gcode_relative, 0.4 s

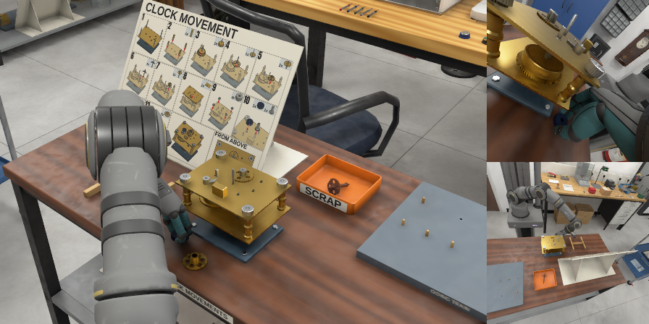R 381 286 13, 11 -7 -99, -24 -97 4, 19, tips 12 22 104, 20 54 106, 6 53 105. Base. Camera -143 -296 702, 63 52 -57, 63 -78 -1

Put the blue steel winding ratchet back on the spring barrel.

G91 G1 X-11.2 Y1.0 Z17.7 A0.0 B0.0 C0.0 S3.7
